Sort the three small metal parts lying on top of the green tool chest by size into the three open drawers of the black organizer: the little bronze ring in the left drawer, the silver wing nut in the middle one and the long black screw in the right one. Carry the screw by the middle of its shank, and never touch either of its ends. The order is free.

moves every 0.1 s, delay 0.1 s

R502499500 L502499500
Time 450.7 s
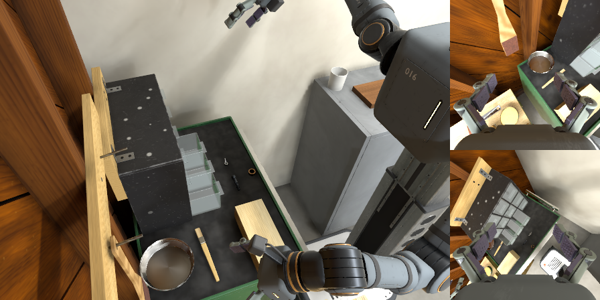C547 R507606469437577509554535576106e593587524 L497655310421559519525502597106e606667319

R502497500e500495499 L502496500
R502490500e500489500 L502489500e499490500
R502480500e500480500 L501480499e499481500
R502473500e501471499 L501473499e498474500
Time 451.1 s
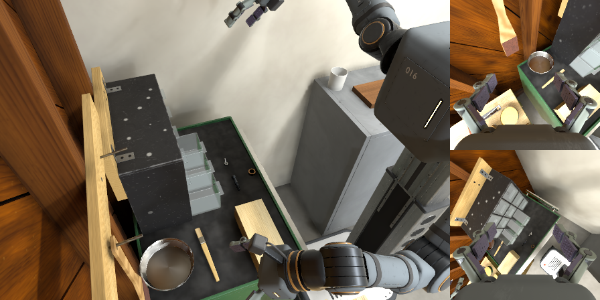C547 R507605469437577509554535576106e593585523 L497654310421559519525502597106e606667319

R503471500e499471500 L502471499e499471500
R503476500e498476500 L502476499e499476501
R502485500e498486500 L502485500
Re499492500
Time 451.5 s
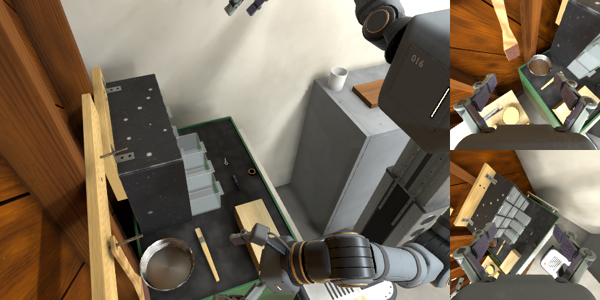C547 R508597469437577509554535576106e593578524 L497646310421559519525502597106e606659319

hold
hold
hold
hold
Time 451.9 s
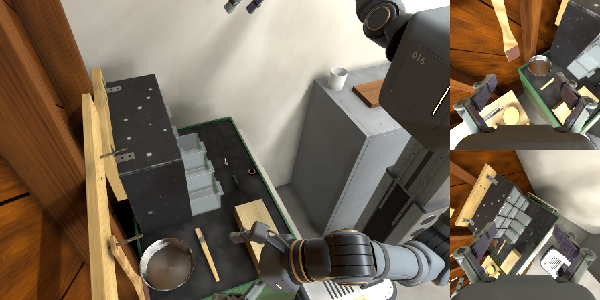C547 R507596469437577509554535576106e593576524 L497645310421559519525502597106e606657319

hold
R502500500499500500500
R498505498496502499500
R492514494489504497500
R485527489481508494500
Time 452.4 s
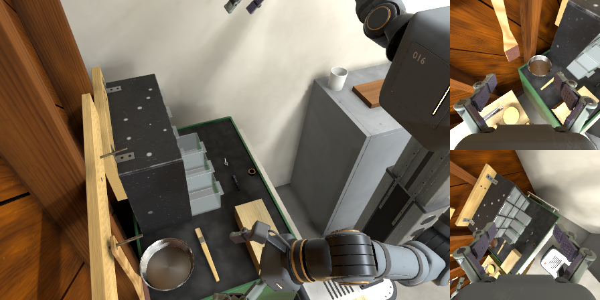C547 R507596469437578508554536576106e592577524 L497645310421559519525502597106e606657319

R479541484473513491500
R475556481467518487500
R475568478463523483500e465561496
R478579476460527479500e467571493
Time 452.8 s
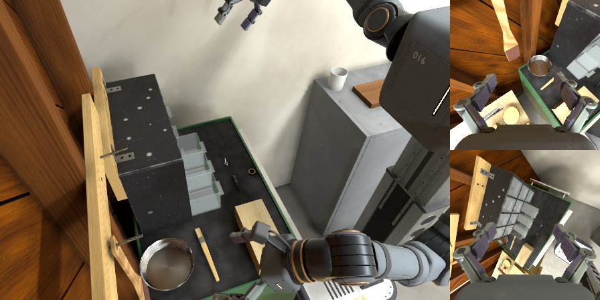C547 R501607464445583496566547559106e584586524 L497645310421559519525502597106e606657319

R484586474461529475500e474577489
R490588474463530473500e482577485
R497585476468529473500e489573483 L502498499
R503576479474527475500
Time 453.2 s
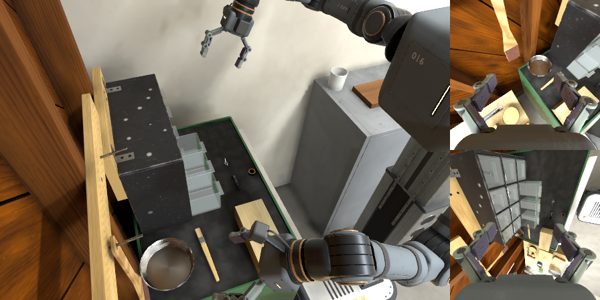C547 R494632457461588473588544516106e575608521 L497645310421559519525502597106e606657319

R507561483481522479500
R508542488487515485500
R506523493
hold
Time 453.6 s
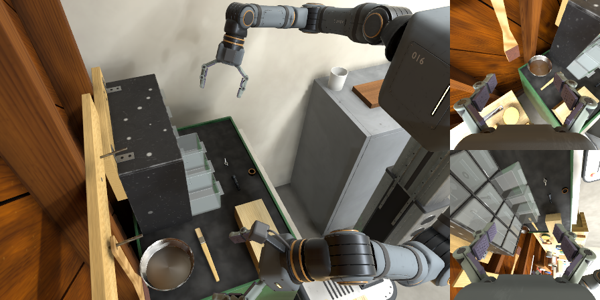C547 R494653451475588459597521484106e575625517 L497645310421559519525502597106e606657319

hold
hold
hold
hold
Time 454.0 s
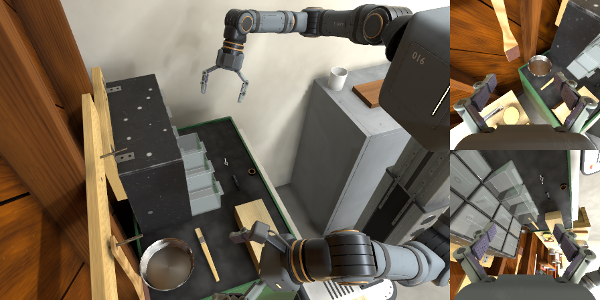C547 R495656450476587458597517481106e575627516 L497645310421559519525502597106e606657319

hold
R503498500
R505497500
hold
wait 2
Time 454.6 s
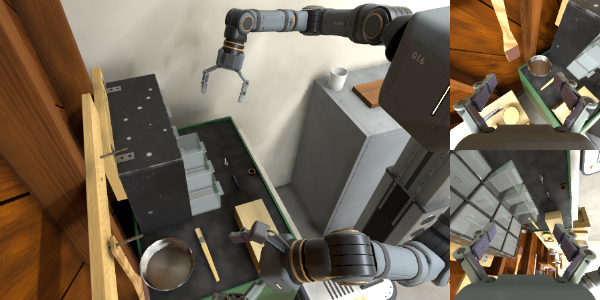C547 R495656450476587458597517481106e575626517 L497645310421559519525502597106e606657319

hold
hold
R503503500497505497460
R504508500494511493460
R504517498490520485460
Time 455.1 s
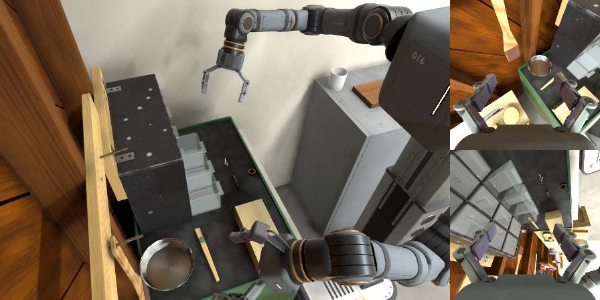C547 R495656450476587457596516479106e576625517 L497645310421559519525502597106e606657319

R505524497485529479460
R506533495481540470460
R506540494478548463460
R507544494478554457474
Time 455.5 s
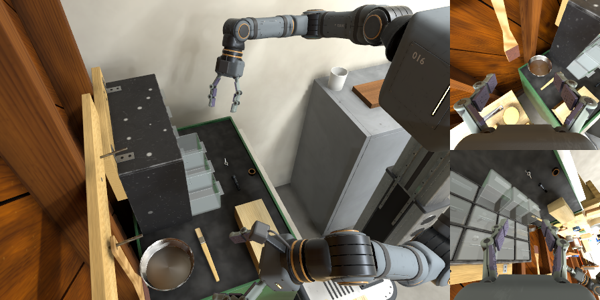C547 R496664449482585450585488449059e577629516 L497645310421559519526502597106e606657319

R508545493478556453500
R508545493480558450500
R507545493482558448500
R506545493484557446500
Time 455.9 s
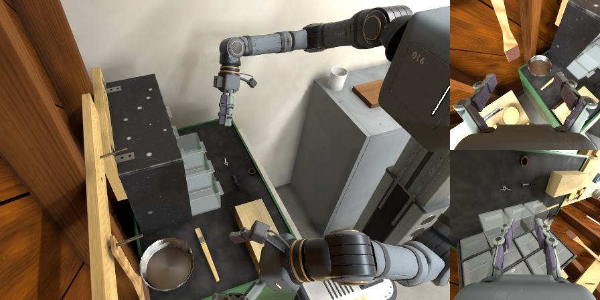C547 R498678447490579439526443422040e579639512 L497645310421559519525502597106e606657319

R505544493485556445500
R504544494486555443500
R503544494487553443500
R502542496488550445500
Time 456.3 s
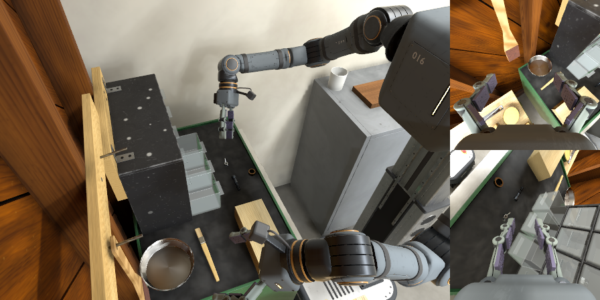C547 R499693445496572431445440441040e581649504 L497645310421559519525502597106e606657319

R502539496490545449500
R502533497492538456500
R502527498494531463500
R501520499495522473500
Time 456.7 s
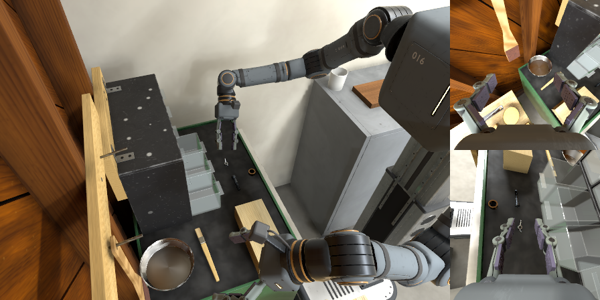C547 R499705444499565424404479483040e580656497 L497645310421559519525502597106e606657319

R501513499497516481500
R501507499
hold
hold
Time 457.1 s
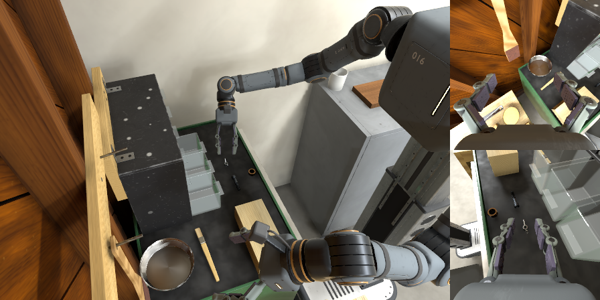C547 R499709444499562422400500501040e579658493 L497645310421559519525502597106e606657319

hold
R502499500500500500500
hold
R501501500
R501507498500498500500
R500514496500496500500
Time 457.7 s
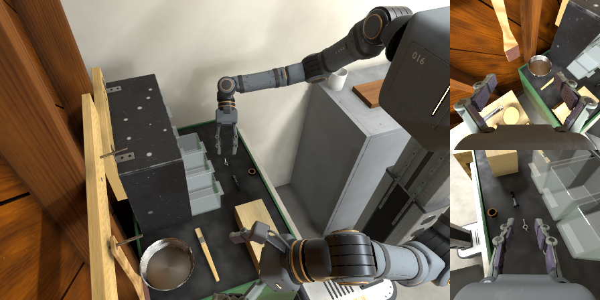C547 R499710444499563422400501501040e579658493 L497645310421559519525502597106e606657319

R500520493500494500500
R500523493500495500500
R501521493
R502516494500498500500
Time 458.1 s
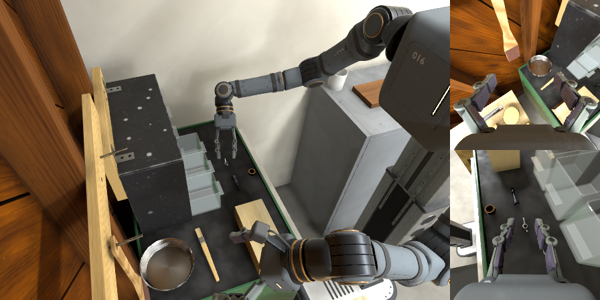C547 R498715442503562422400501497040e576659488 L497645310421559519525502597106e606657319

hold
R502503498
hold
hold
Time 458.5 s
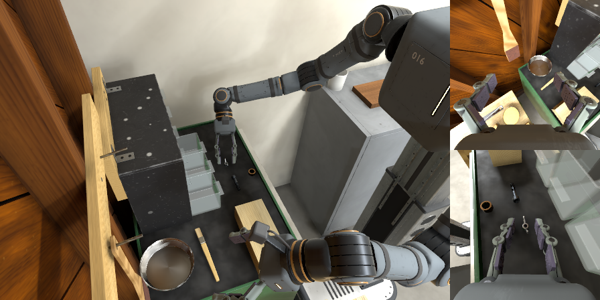C547 R498719441505562422400501495040e574660485 L497645310421559519525502597106e606657319

hold
hold
R501499500
R500499500
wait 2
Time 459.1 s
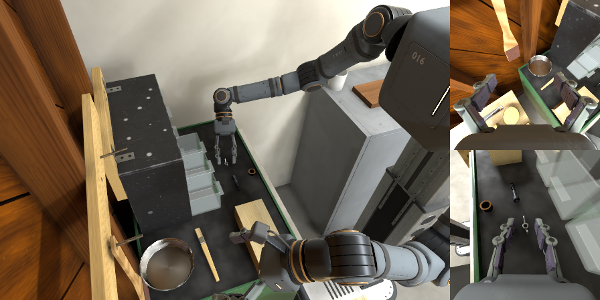C547 R498720441504562422400501495040e574660485 L497645310421559519525502597106e606657319

hold
R501499500500500501460
hold
hold
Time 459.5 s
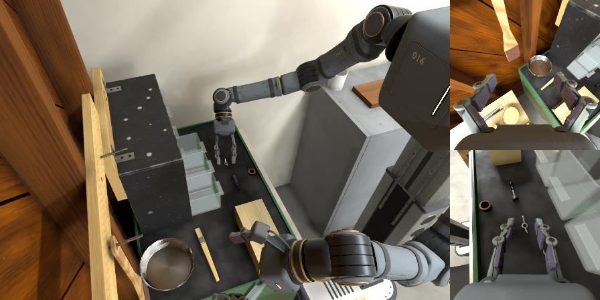C547 R498720441504562422400501495039e574660484 L497645310421559519525502597106e606657319

hold
hold
hold
hold
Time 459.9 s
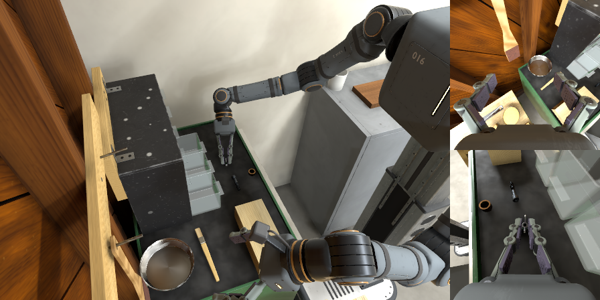C547 R498720441504562422400500495012e574660485 L497645310421559519525502597106e606657319

hold
R502497499
R502492499501500500500
R501485499502500499500
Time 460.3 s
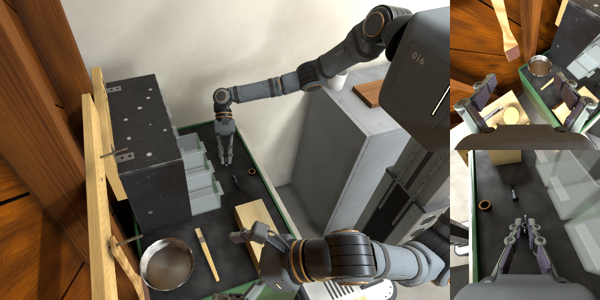C547 R498719441504562422400500495011e574660485 L497645310421559519525502597106e606657319

R494478495507501498500
R486471490512502497500
R482458485516505499500
R483447482518509501500
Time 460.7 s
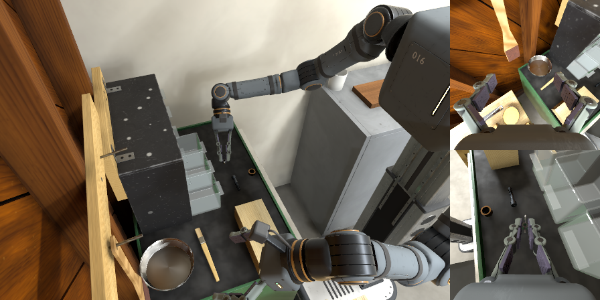C547 R496713439505568427400503496011e574660485 L497645310421559519525502597106e606657319

R484443481518514503500
R485446481516518505500
R483455482513521505500
R479464483511522506500
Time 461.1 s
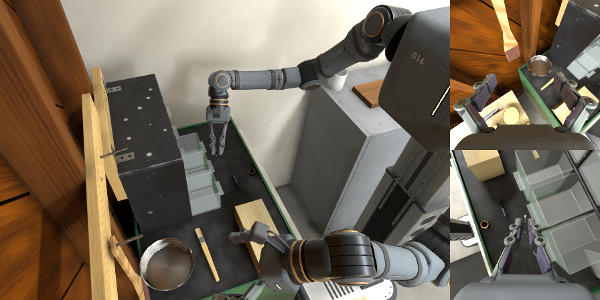C547 R490697434493581442401499511011e573659485 L497645310421559519525502597106e606657319

R473476484510522506500
R468486484510521506500
R467496485510519505500
R470501486509516504500
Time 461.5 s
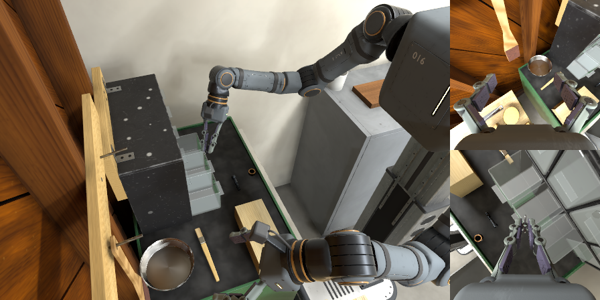C547 R482690429476586455406491532011e571661479 L497645310421559519525502597106e606657319

R477503490507512504500
R484503492505508503500
R491502496
R496500498502502501500
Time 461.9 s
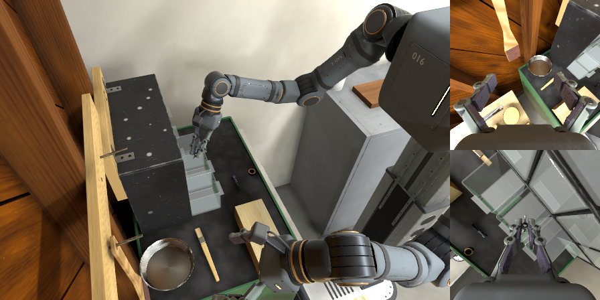C547 R474691425468588465411485544011e568662468 L497645309421559519525502597106e606657319

R500500500
hold
hold
hold
R499507498
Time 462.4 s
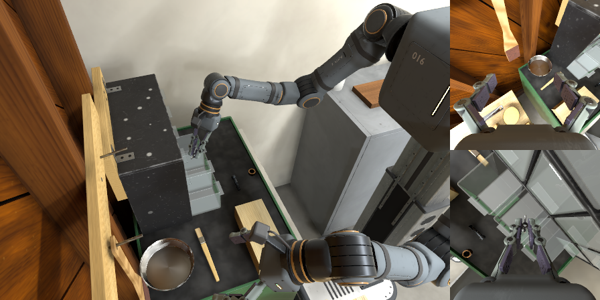C547 R473691425467588466412484544011e568662466 L497645309421559519525502597106e606657319

R497516495
R493528491
R490537487
R489541486
